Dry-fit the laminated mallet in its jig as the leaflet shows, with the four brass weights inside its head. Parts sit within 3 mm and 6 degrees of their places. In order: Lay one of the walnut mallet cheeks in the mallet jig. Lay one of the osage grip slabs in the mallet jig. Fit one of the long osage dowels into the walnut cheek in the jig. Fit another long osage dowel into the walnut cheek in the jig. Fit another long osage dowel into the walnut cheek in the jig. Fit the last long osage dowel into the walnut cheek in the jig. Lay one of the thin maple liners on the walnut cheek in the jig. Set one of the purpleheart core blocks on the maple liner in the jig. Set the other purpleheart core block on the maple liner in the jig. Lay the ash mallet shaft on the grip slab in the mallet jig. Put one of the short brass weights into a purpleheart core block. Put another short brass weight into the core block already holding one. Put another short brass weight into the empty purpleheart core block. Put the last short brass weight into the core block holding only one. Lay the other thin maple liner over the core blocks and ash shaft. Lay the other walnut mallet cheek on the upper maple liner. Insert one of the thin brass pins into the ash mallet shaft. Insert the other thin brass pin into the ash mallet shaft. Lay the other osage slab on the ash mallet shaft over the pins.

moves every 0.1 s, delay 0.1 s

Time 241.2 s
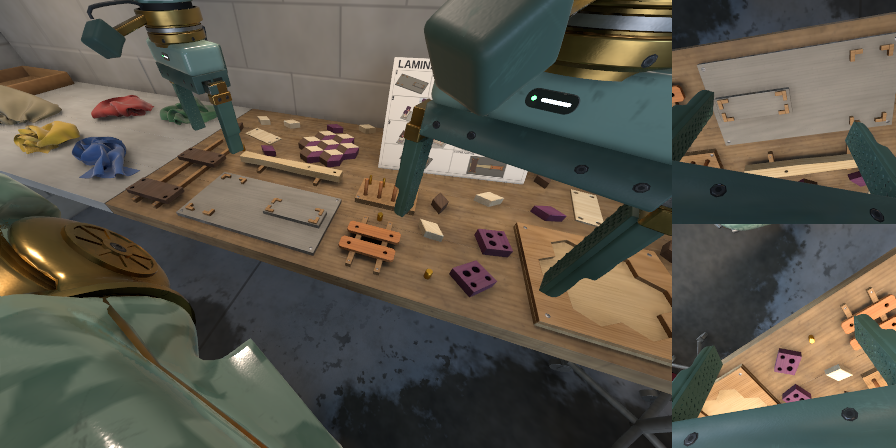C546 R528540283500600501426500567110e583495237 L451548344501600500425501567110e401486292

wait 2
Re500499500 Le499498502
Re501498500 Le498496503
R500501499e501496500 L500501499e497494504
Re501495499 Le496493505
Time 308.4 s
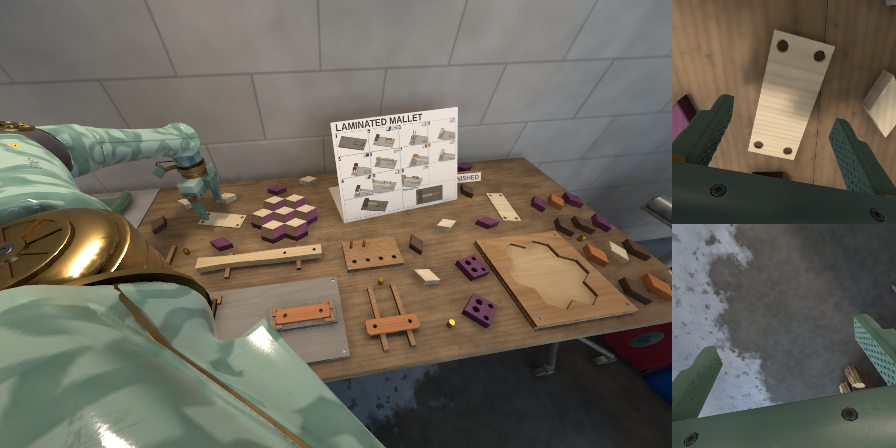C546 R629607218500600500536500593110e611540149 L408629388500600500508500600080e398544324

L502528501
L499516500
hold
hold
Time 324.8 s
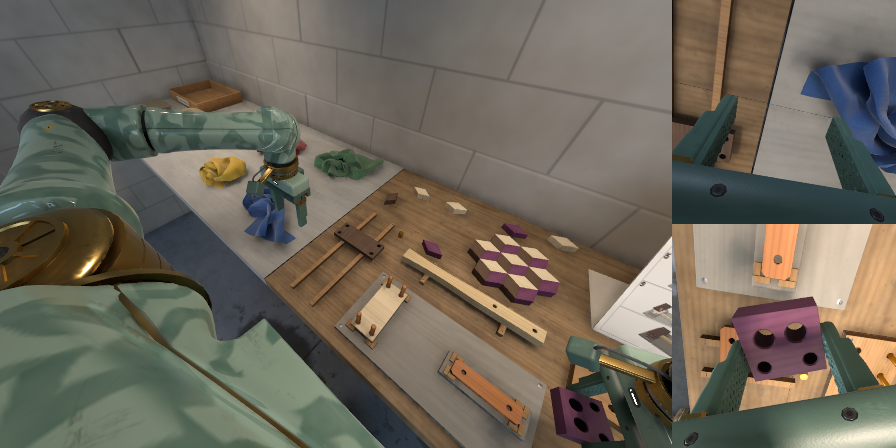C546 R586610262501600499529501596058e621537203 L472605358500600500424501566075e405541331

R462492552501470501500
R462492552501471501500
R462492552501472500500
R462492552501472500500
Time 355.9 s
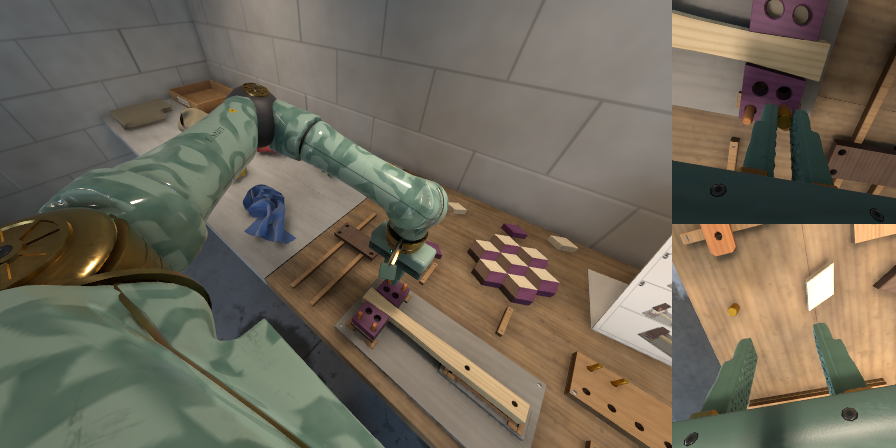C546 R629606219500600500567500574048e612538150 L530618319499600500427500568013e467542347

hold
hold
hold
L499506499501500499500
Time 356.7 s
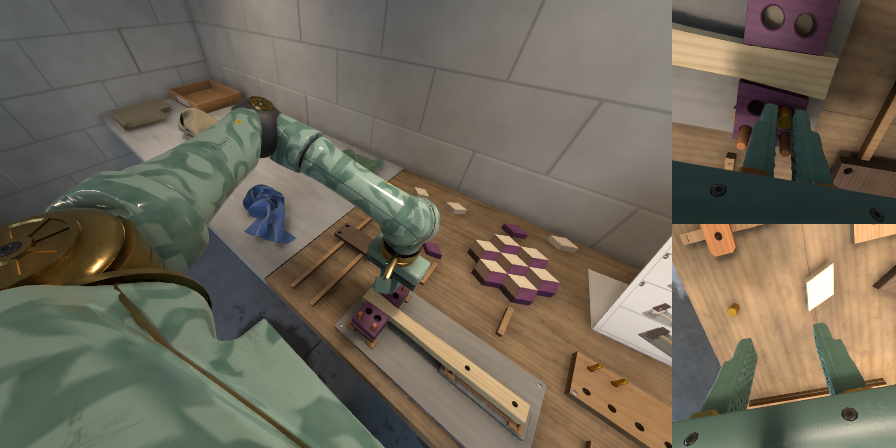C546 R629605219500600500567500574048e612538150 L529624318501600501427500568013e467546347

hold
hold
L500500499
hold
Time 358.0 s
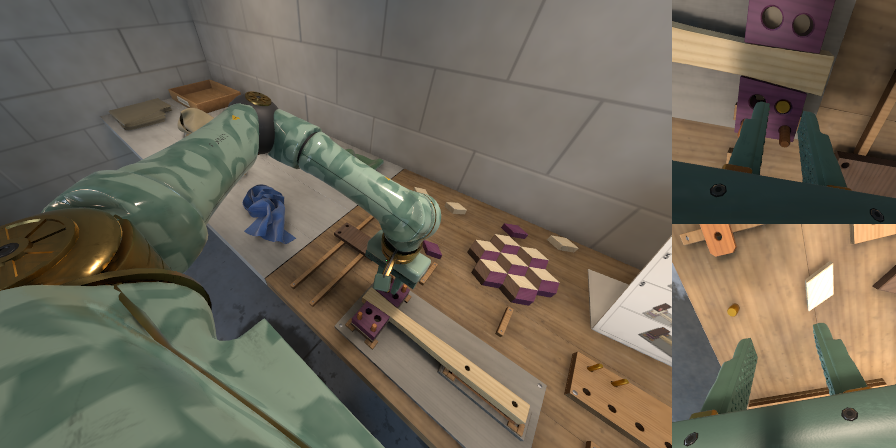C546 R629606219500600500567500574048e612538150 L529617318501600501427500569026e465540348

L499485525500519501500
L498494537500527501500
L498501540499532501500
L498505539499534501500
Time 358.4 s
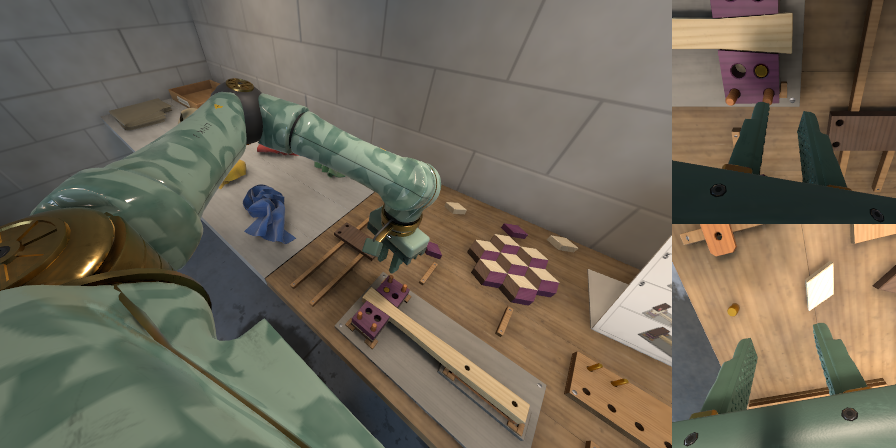C546 R629606219500600500567500574048e612538150 L528611330501600501452500588026e459541348

L498507538500534500500
L498508538501534500500
L498510539500534500500
L498512538500533500500
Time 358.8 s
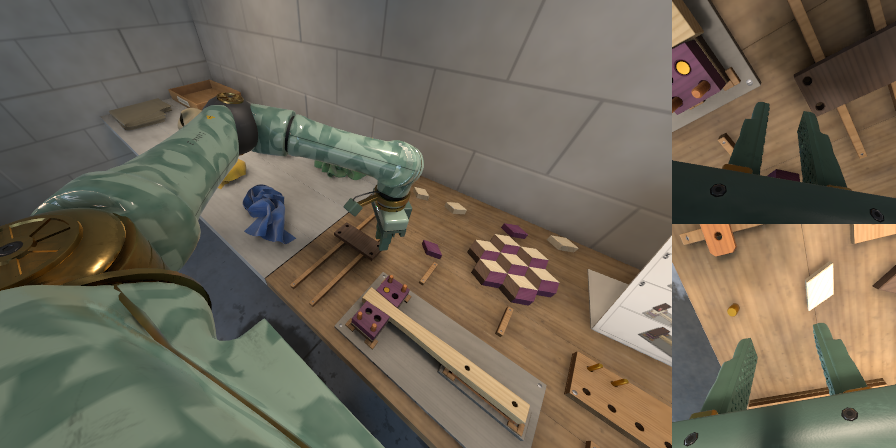C546 R629605219500600500567500574048e612538150 L528615347501600500502500600026e456546348

L498515531501527500500
L498515521501519500500
L499509511501510500500
hold
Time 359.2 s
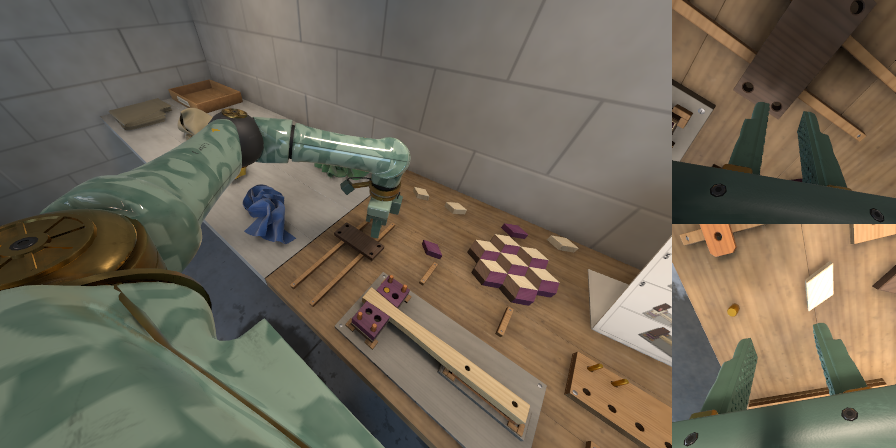C546 R629605219500600500567500574048e612538150 L527621359501600500536500593026e457551348

hold
L500500499500500500500
hold
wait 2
B501497498
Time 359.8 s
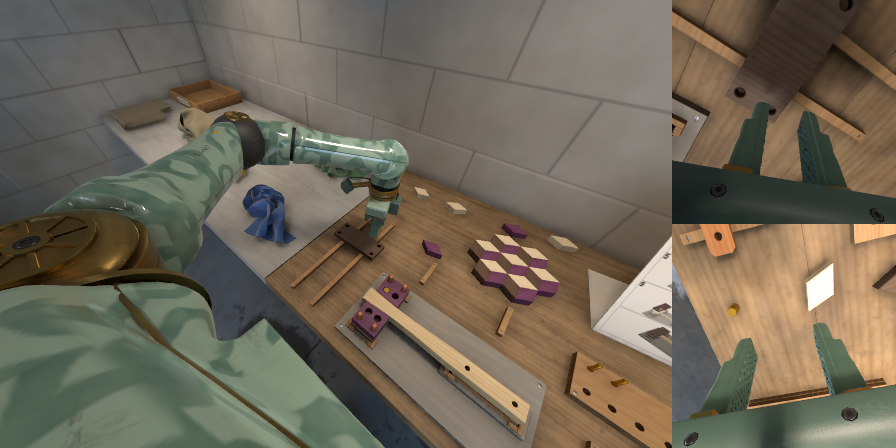C546 R629605219500600500567500574048e612538150 L527621359501600500537500593026e457551348

B502491494
B504485489
B506479484
B507472480
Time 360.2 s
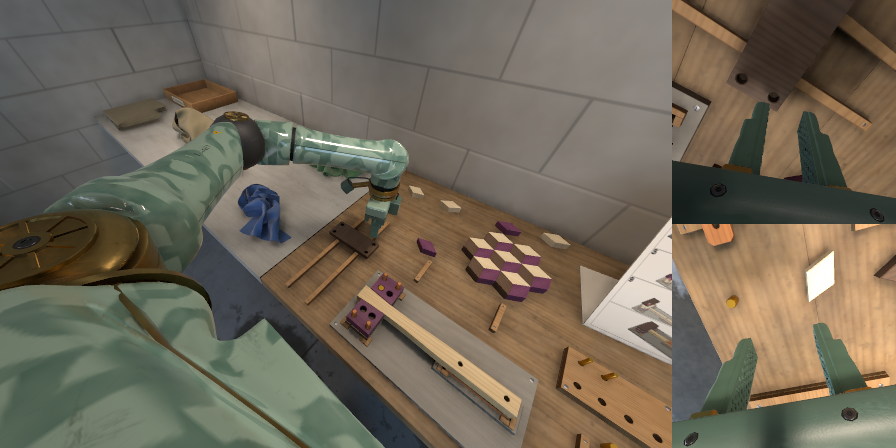C546 R630605218500600500567500574048e613538148 L527621359501600500537500593026e459551347

B508466476
B510461472
B511456468
B512452464
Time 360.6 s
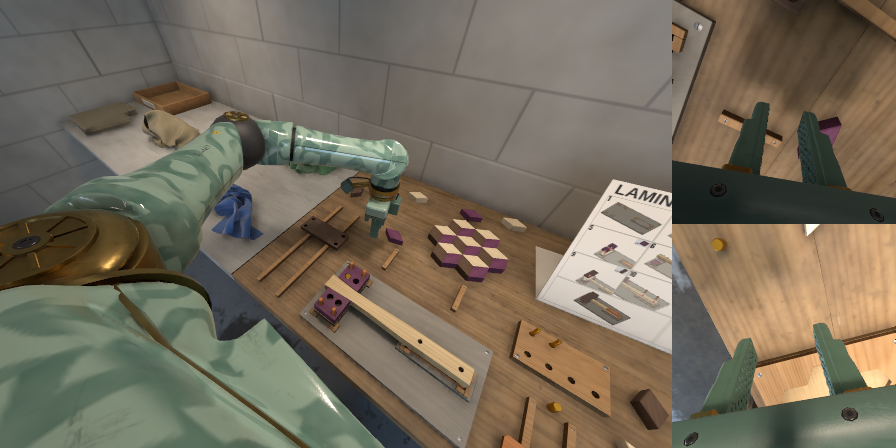C546 R630605218500600500567500574048e612538150 L527621359501600500537500593026e457551348

B513447461
B514443459
B514439456
B515436454
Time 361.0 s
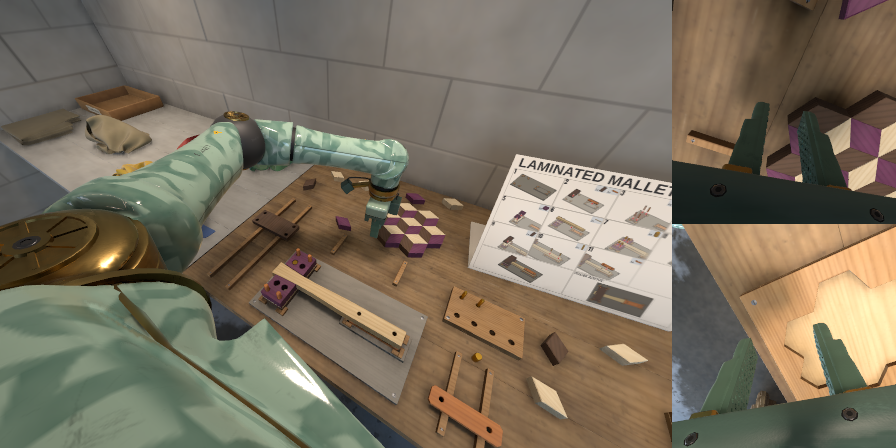C546 R630605218500600500567500574048e614538146 L527621359501600500537500593026e462551346

B516434452
B516432450
B516430449
B516429449
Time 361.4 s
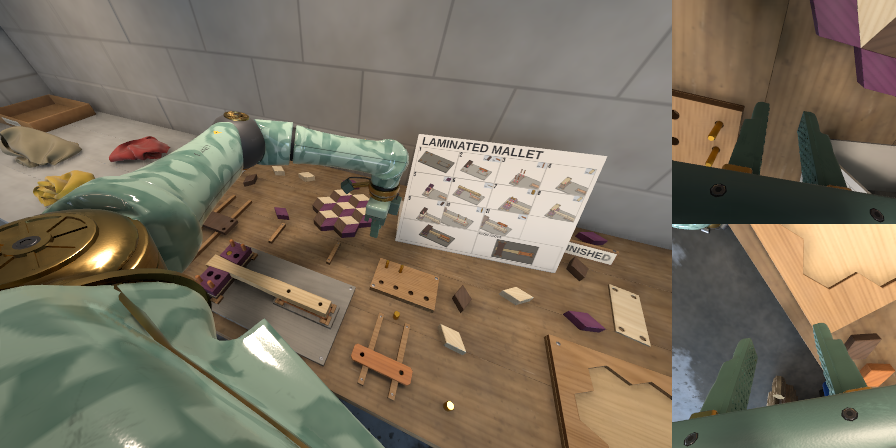C546 R629605218500600500567500574048e614538145 L527621359501600500537500593026e463551346

B516428448
B516429449
B516431450
B516432450
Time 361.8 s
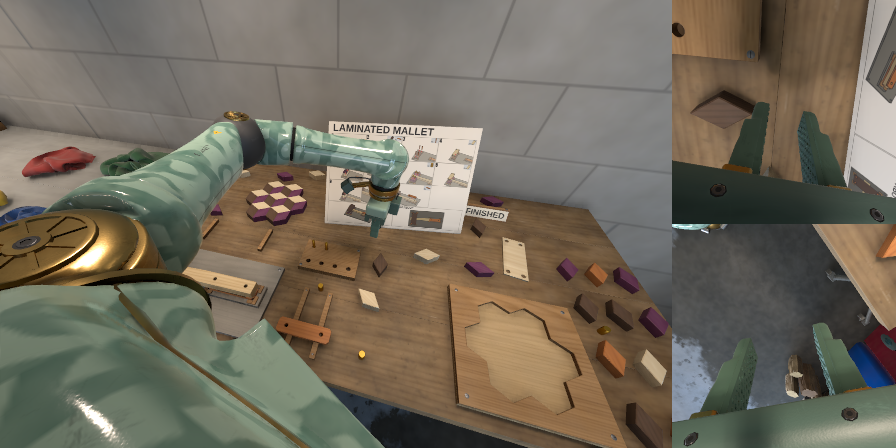C546 R629606219500600500567500574048e613538146 L527621359501600500537500593026e462551347

B515434452
B515436454
B514440456
B514443459
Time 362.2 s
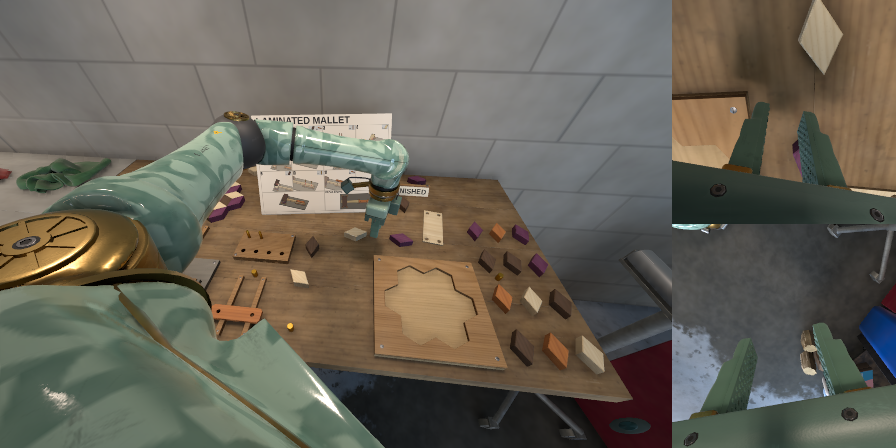C546 R629606219500600500567500574048e613538146 L527621359501600500537500593026e461551347

B513447462
B512452465
B511457468
B510462472
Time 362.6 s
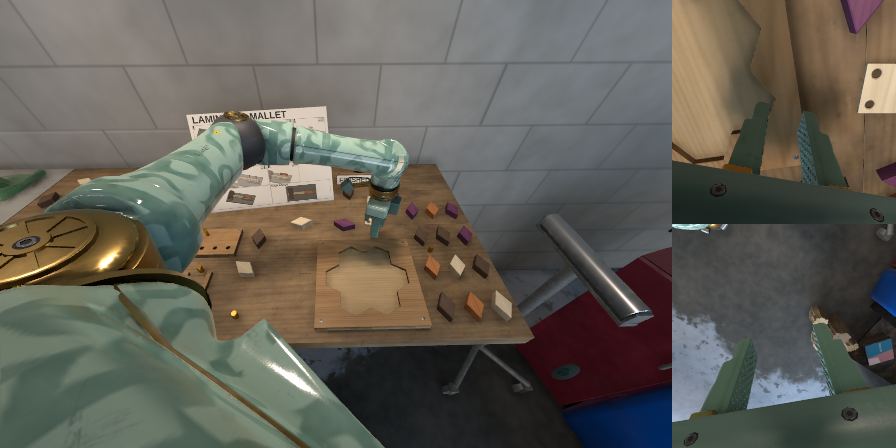C546 R629606219500600500567500574048e611538150 L527621359500600500537500593026e456551348

B508467476
B507473481
B505479485
B504486489
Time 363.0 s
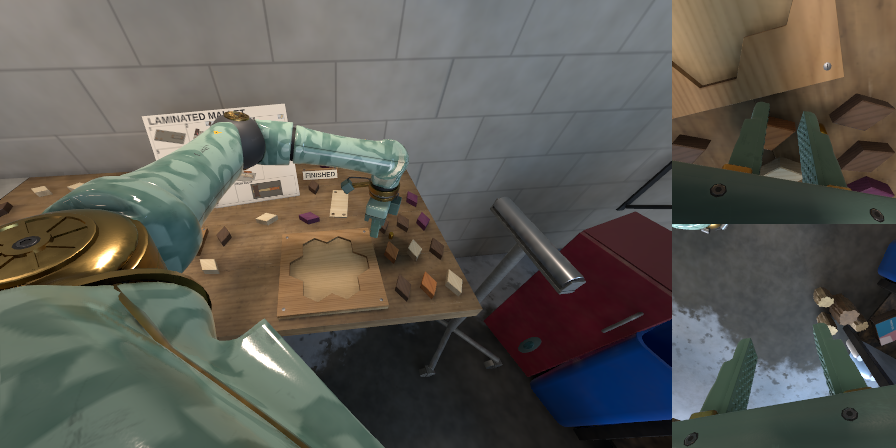C546 R629606219500600500567500574048e612538149 L527621359500600500537500593026e458551348

B502492494
hold
hold
hold
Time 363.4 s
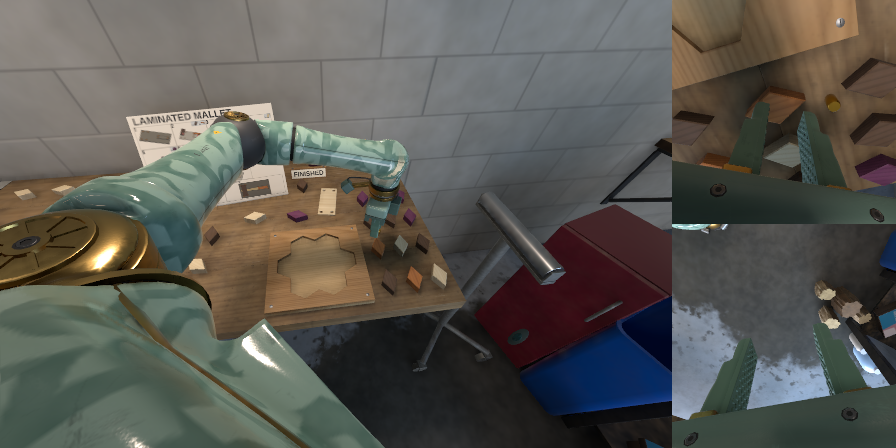C546 R629606219500600500567500574048e612538150 L527621359501600500537500593026e457551348

hold
hold
L504495510500500500505
L507490520
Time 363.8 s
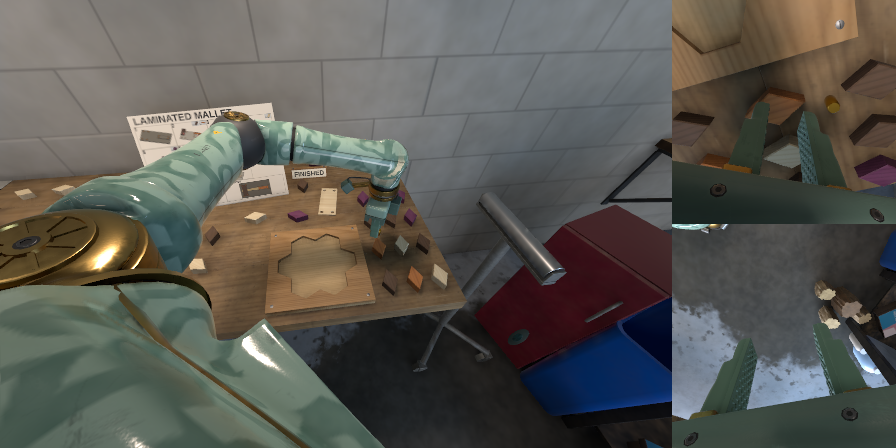C546 R629606219500600500567500574048e612538150 L527621360501600500537500593026e458551348

L511492527
L512497529500501500500
L508504521
L504509512
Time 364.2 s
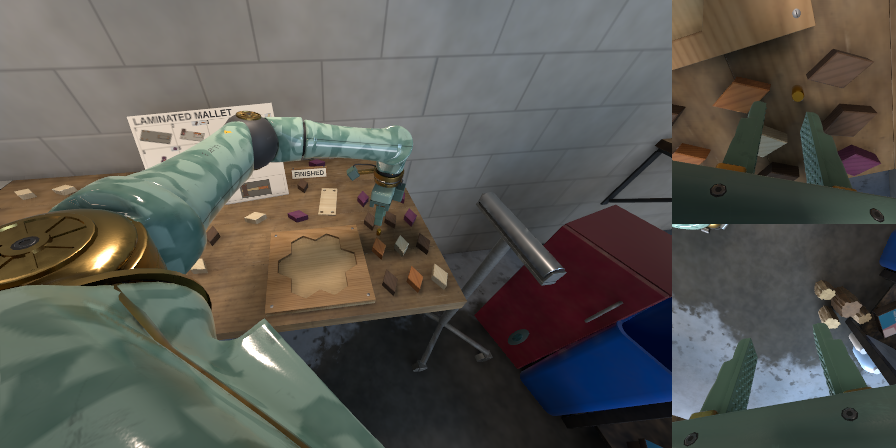C546 R629606219500600500567500574048e612538150 L532618371501600499538500593031e465551347

L501507505
hold
hold
L501509499
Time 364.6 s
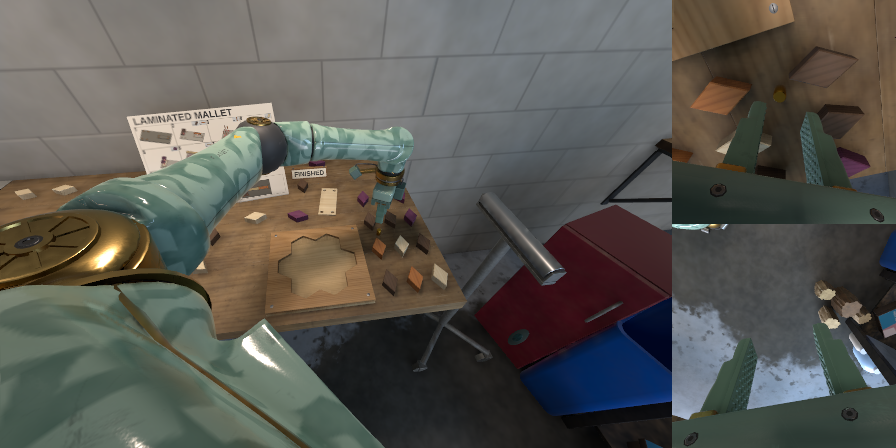C546 R629605219500600500567500574048e612538150 L533621373501600500538500593031e466552346

L501519498501501500500
L501524497
L500523497
L500520498500501500500
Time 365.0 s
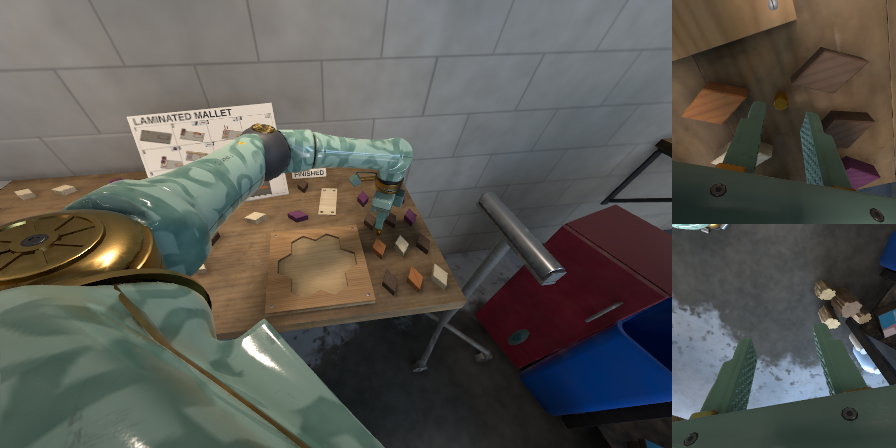C546 R629606219500600500567500574048e612538150 L533628373501600500538499592031e467556346

L500515499
L500508499
hold
hold
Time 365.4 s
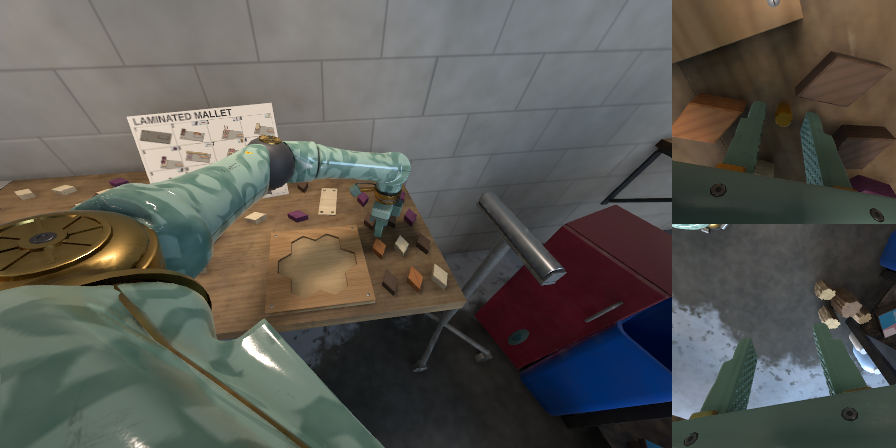C546 R629605219500600500567500574048e612538150 L533634372501600500539500592031e469560344

hold
L499499500500500500469
hold
hold
L500500500
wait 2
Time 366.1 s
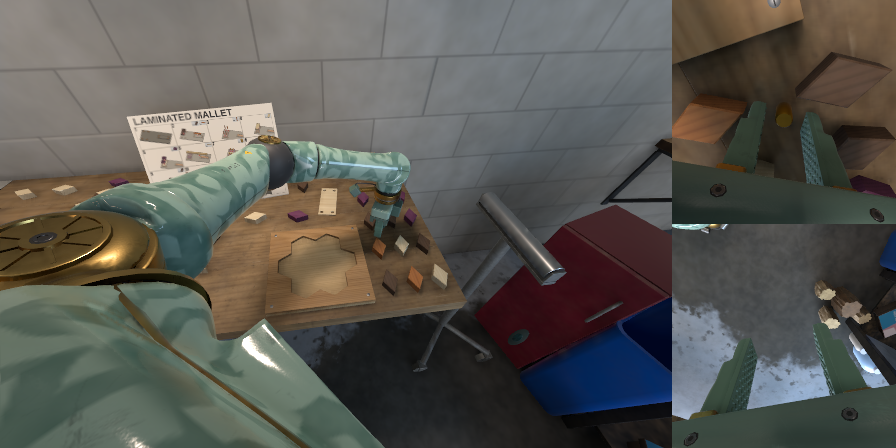C546 R629606219500600500567500574048e612538150 L533634372501600500539500592013e469560345

hold
hold
L500497500
L500484500
L499471500500499500500
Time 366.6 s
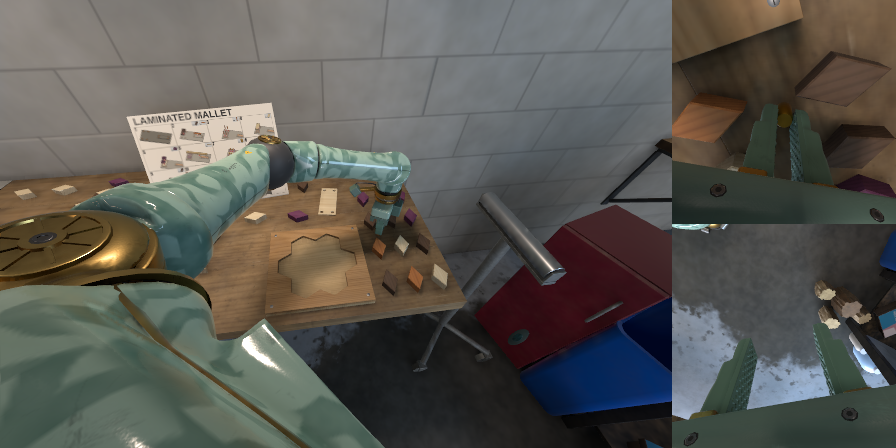C546 R629606218500600500567500574048e612538150 L533632372501600500539499592013e468558345

L498467501500498500500
L495470502500495500500
L484474509500486500500e485482505
L473478515500477500500
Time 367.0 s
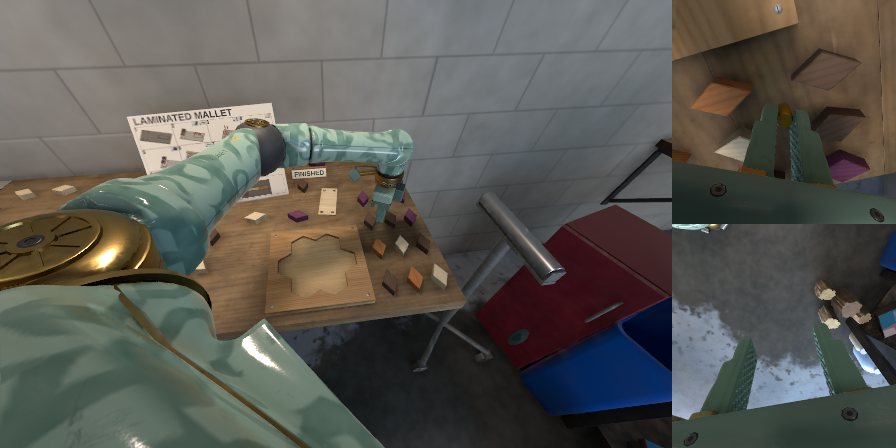C546 R629606219500600500567500574048e612538150 L530619374501600501529499596013e463551347

L466482519500471500500
L464486521499469500500
L463488522499468500500
L463489521500467500500
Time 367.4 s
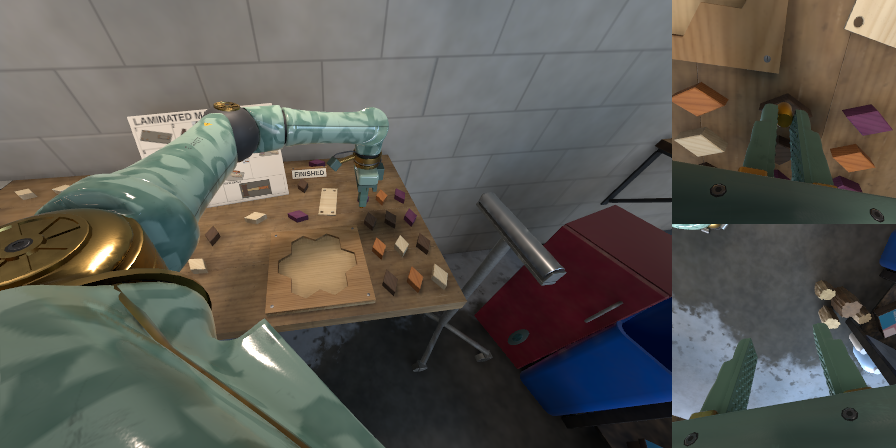C546 R629606219500600500567500574048e612538150 L515612383501600500484500599013e452546348

L462491521501468500500
L462493521500470500500
L469500518500477500500
L478505513500485501500
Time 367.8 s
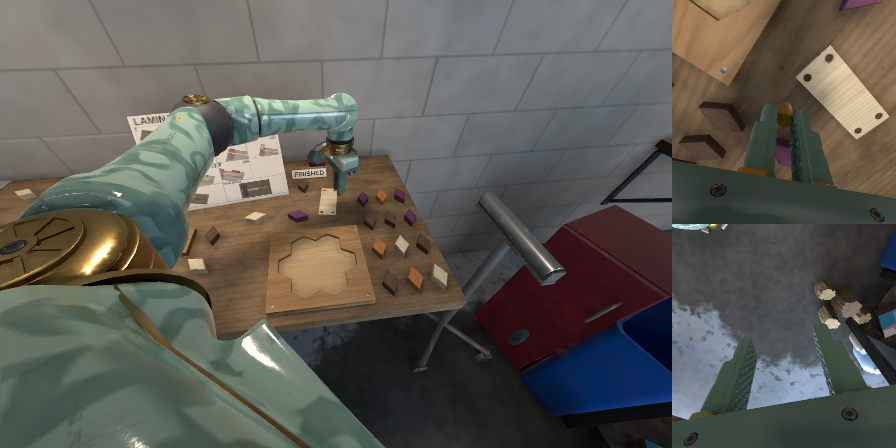C546 R630606219500600500567500574048e612538150 L501610391501600500446501584013e444544348

L489504506500492501500
L497501502
hold
hold
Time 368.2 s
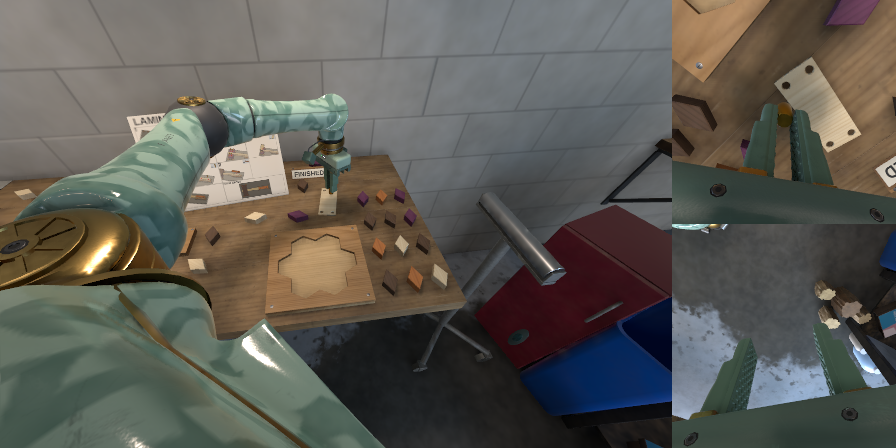C546 R630606219500600500567500574048e612538150 L497612394500600500438500578013e442545347

L500499499
B500502505
B499505513
B499509523
B498513532
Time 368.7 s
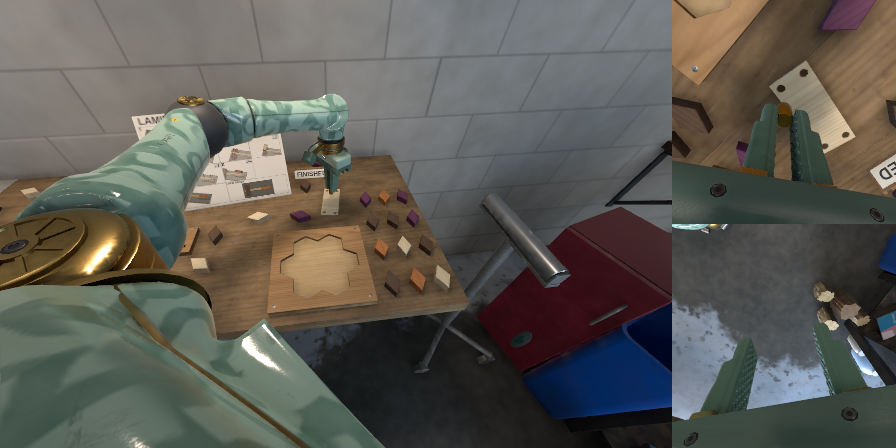C546 R629606219500600500567500574048e612538152 L497611393500600500438500579013e440545347

B498517541
B497520549
B497523556
B496525562
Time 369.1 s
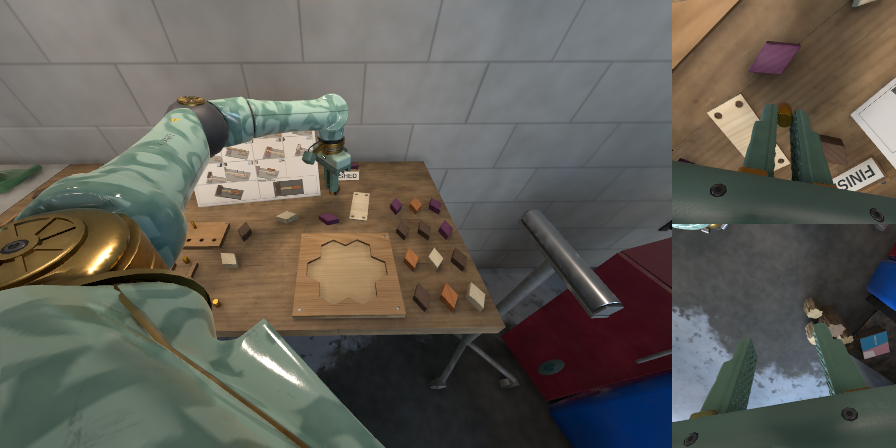C546 R629606219500600500567500574048e612538154 L497611393500600500438500579013e438545347

B495528568
B495530573
B495531577
L499500500 B494532580
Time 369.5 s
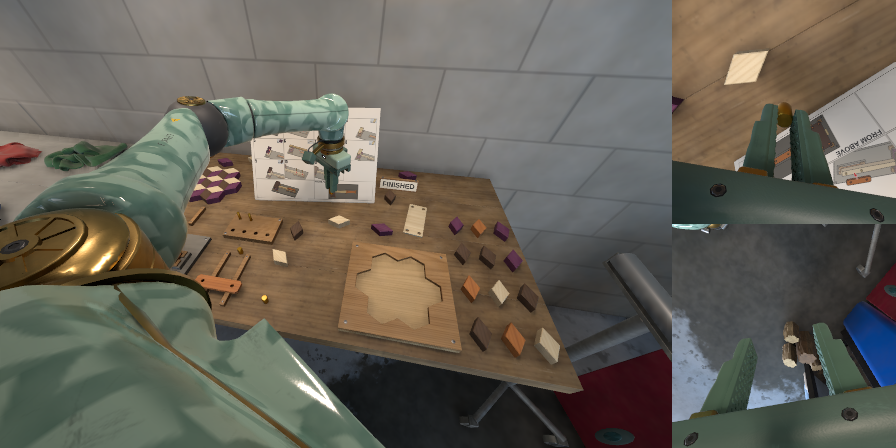C546 R629606219500600500567500574048e612538155 L497611393500600500438500579013e437545347

B494532581
B494532581
B494532580
B495532578
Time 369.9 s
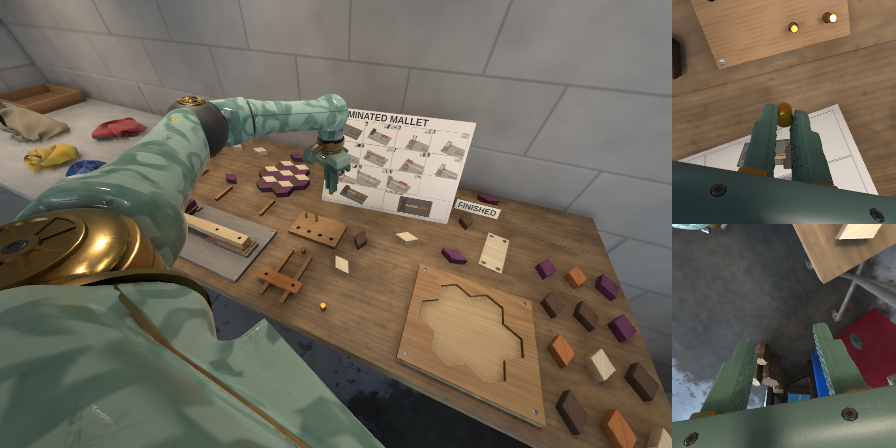C546 R629606219500600500567500574048e612538155 L497612393500600500438500579013e437545347

B495530574
B495528570
B496526565
B497524559
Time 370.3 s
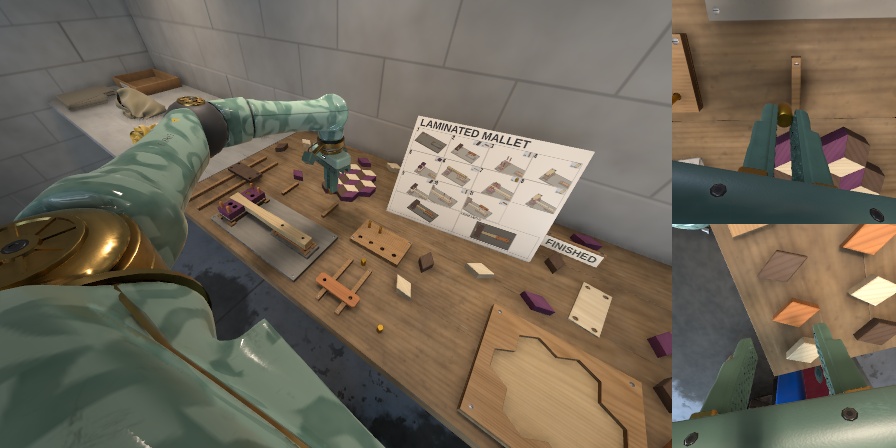C546 R630606218500600500567500574048e612538153 L497612393501600500438500579013e438545347

B497521552
B497518544
B498515536
B499511526
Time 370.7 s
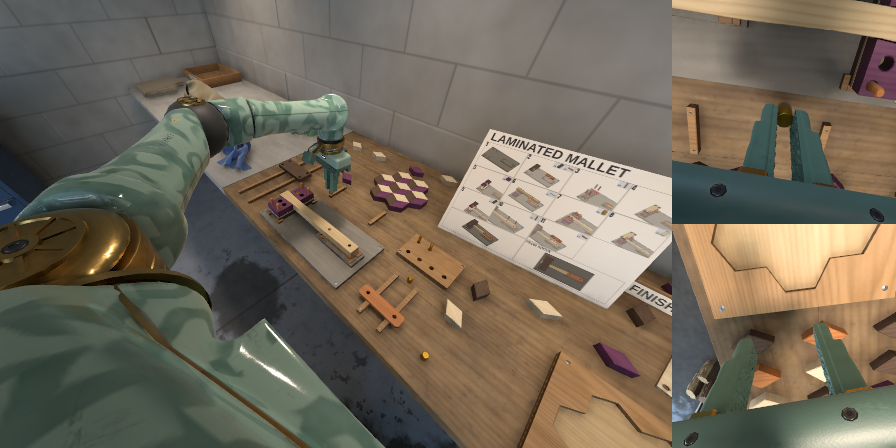C546 R630605218500600500567500574048e612538151 L497612393501600500438500579013e440545347

B499507518
hold
hold
hold
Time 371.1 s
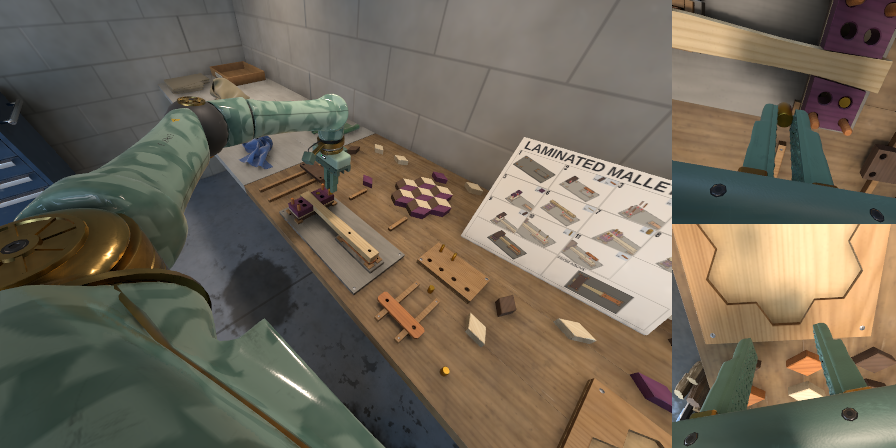C546 R630605218500600500567500574048e612538150 L497612393501600500438500579013e442545347

hold
hold
hold
hold
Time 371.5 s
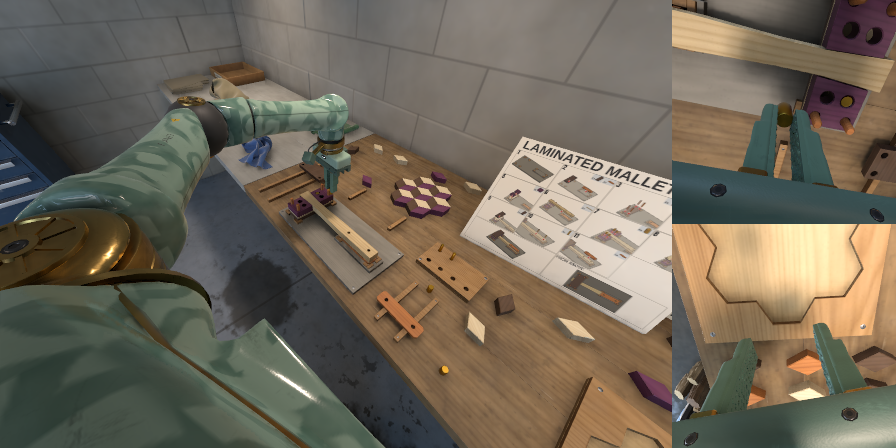C546 R630606219500600500567500574048e612538150 L497612393500600500438500579013e442545347

L491493506
L481488513500499500500
L474489518500498500500
L473495518500498500500
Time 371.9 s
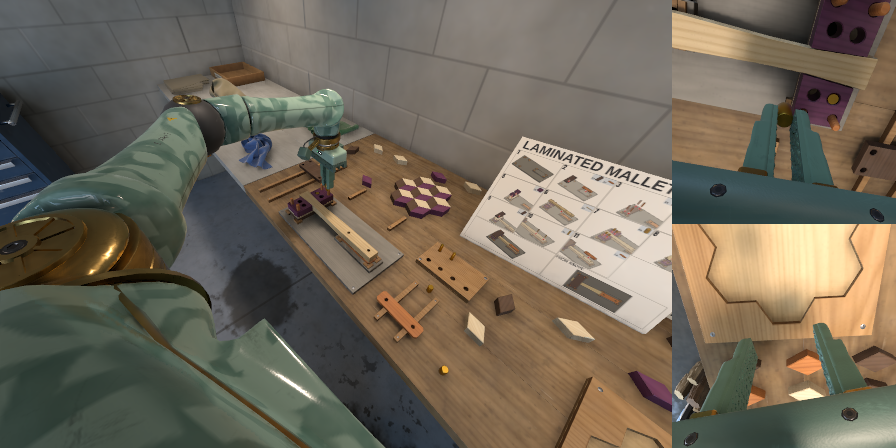C546 R630606219500600500567500574048e612538150 L492608397500600500437500578013e440544347

L482505512
L492513505
L498510501
hold
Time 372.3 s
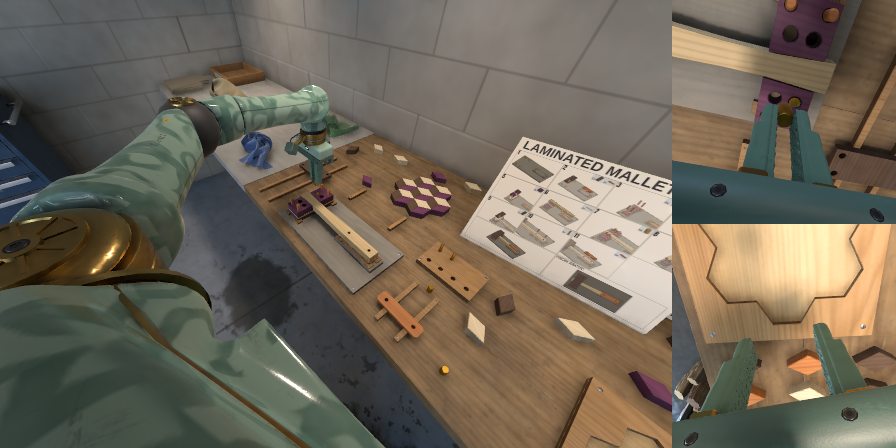C546 R630606219500600500567500574048e612538150 L485611402500600500436500577013e439546347

hold
hold
L503506500
L506513500
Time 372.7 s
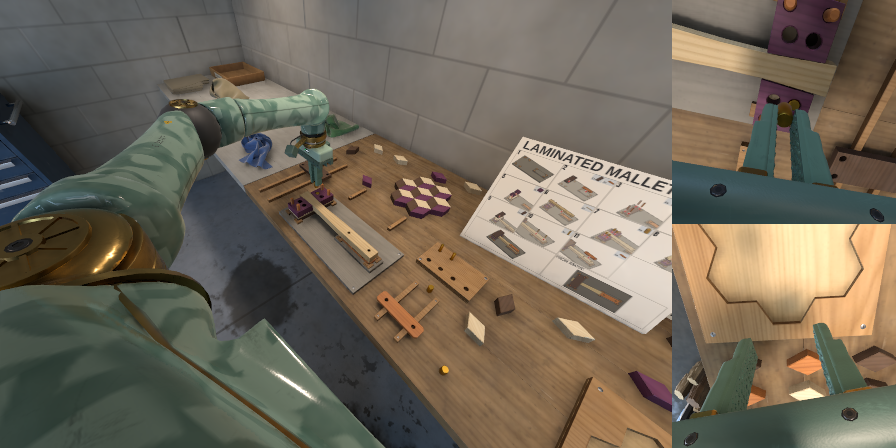C546 R630606219500600500567500574048e612538150 L486612402501600500436500577013e440546347

L507516500501500501500
L506515500
L505515500501500500500
L504515500
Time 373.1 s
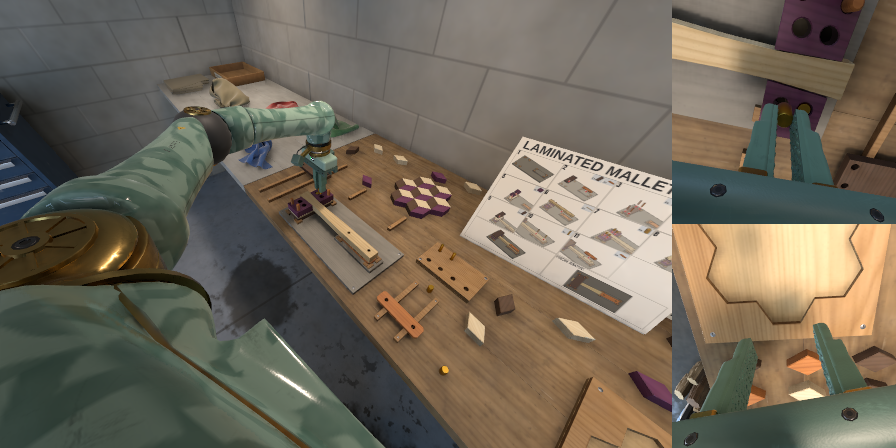C546 R629606219500600500567500574048e612538150 L489620402500600501436499577013e443549347

L502515500501500500500
L501513500
L500508500
hold
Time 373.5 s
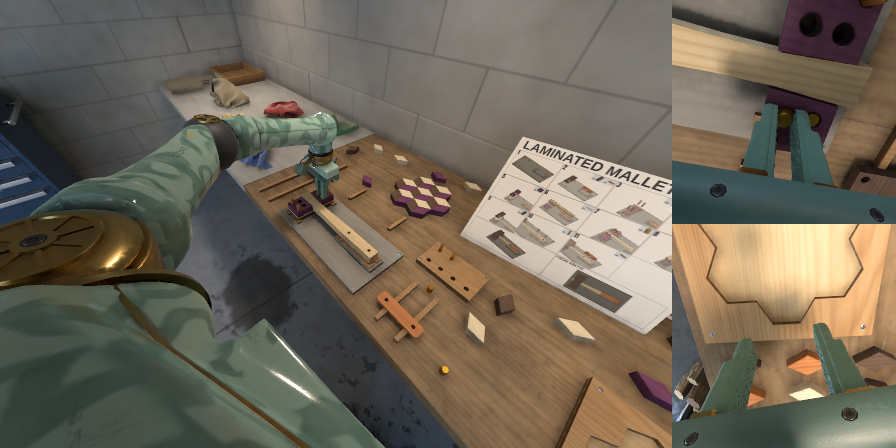C546 R630606219500600500567500574048e612538150 L489625402500600502436499577013e445552347

hold
L499500499500500500513
hold
hold
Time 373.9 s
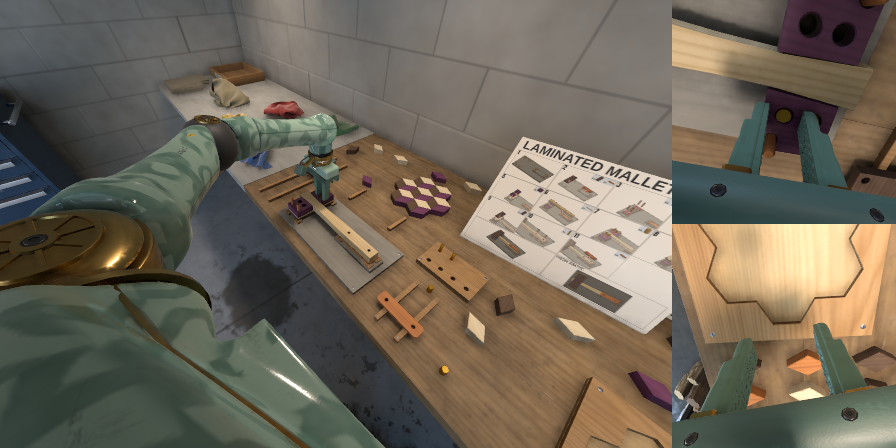C546 R630606219500600500567500574048e612538150 L489625402500600502436499577026e445552347

L500500500
L500491500
L500476500
L502467497
L508470491
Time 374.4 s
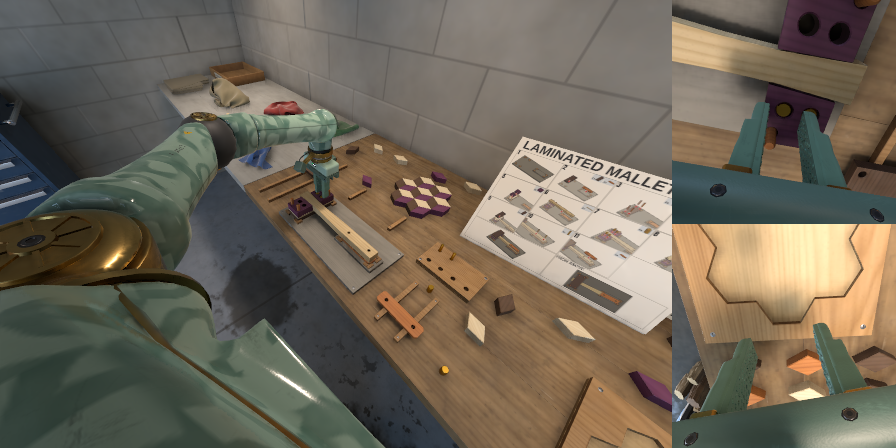C546 R629606218500600500567500574048e612538150 L489620402500600502436498577026e443550347

L517479481e497487501
L530489469e501491501
L538497458e505494501
L542501453499501500500
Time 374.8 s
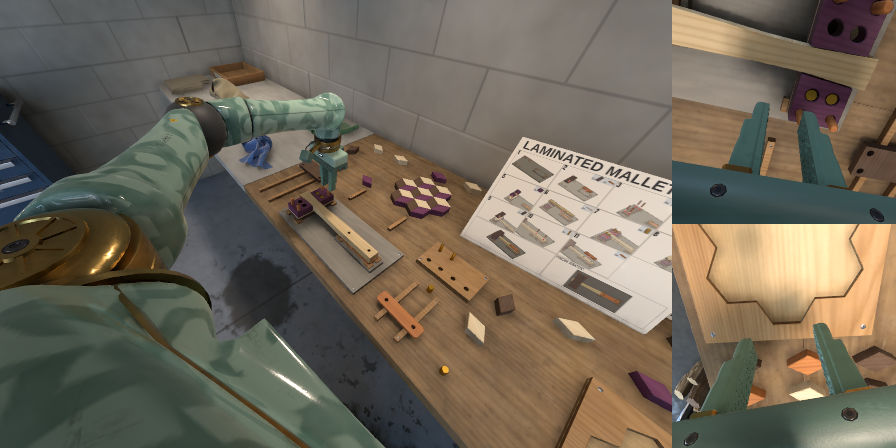C546 R630606219500600500567500574048e612538150 L499611391500600502436498577026e442544347

L544502451
L545503450
L545503450
L545503451499500499500
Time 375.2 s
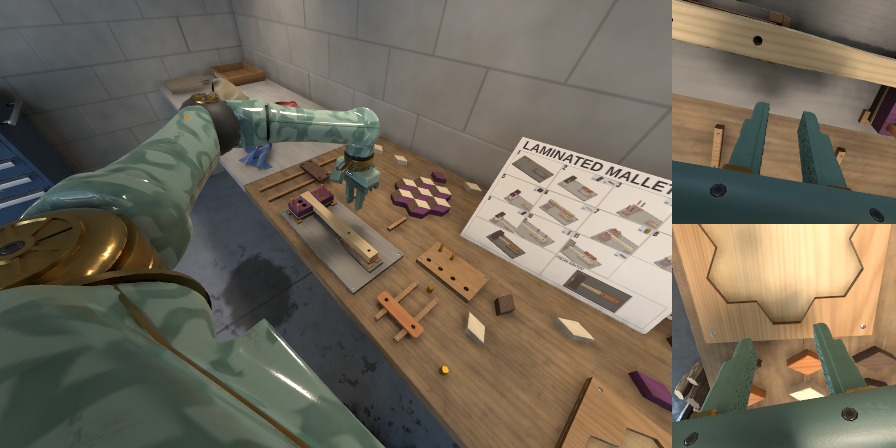C546 R630606219500600500567500574048e612538150 L518612370499600501437498578026e452544348

L544503451
L544503451
L544502451e543497494
L544502450e545497491
